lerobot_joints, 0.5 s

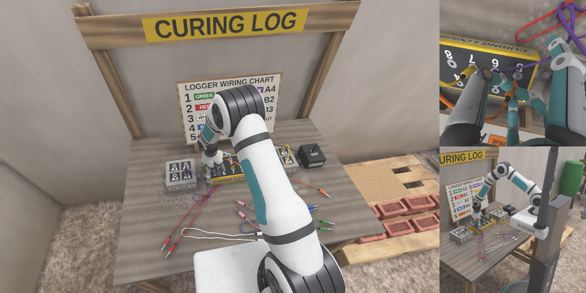R joints -13 54 96 -19 26 -14, 622 89 93, 12 -12 -99, 72 69 0, 9, tips 0 -12 132, 89 -29 145, 7 9 131, -8 12 132, -99 -32 141. Torso joints 884. Base. Camera 19 174 976, 63 -12 -76, -18 -98 0
{"j1.pos": -12.5, "j2.pos": 54.5, "j3.pos": 95.8, "j4.pos": -19.3, "j5.pos": 25.7, "j6.pos": -14.0, "grip.pos": 6, "thumb_x.pos": 0.0, "thumb_y.pos": -12.3, "thumb_z.pos": 132.2, "index_x.pos": 88.8, "index_y.pos": -28.9, "index_z.pos": 144.7, "middle_x.pos": 7.0, "middle_y.pos": 9.3, "middle_z.pos": 131.1, "ring_x.pos": -7.7, "ring_y.pos": 11.7, "ring_z.pos": 132.3, "little_x.pos": -98.9, "little_y.pos": -32.3, "little_z.pos": 140.7, "t1.pos": 883.8, "forward.pos": 0.0, "left.pos": 0.0, "turn_left.pos": 0.0}

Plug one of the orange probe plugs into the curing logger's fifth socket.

{"j1.pos": -12.3, "j2.pos": 55.3, "j3.pos": 94.9, "j4.pos": -13.8, "j5.pos": 26.8, "j6.pos": -19.4, "grip.pos": 0, "thumb_x.pos": 0.0, "thumb_y.pos": -6.3, "thumb_z.pos": 127.2, "index_x.pos": 88.9, "index_y.pos": -29.0, "index_z.pos": 144.6, "middle_x.pos": 3.9, "middle_y.pos": 6.3, "middle_z.pos": 128.1, "ring_x.pos": -3.7, "ring_y.pos": 5.7, "ring_z.pos": 128.3, "little_x.pos": -100.5, "little_y.pos": -32.8, "little_z.pos": 139.9, "t1.pos": 883.6, "forward.pos": 0.0, "left.pos": -0.1, "turn_left.pos": 0.0}
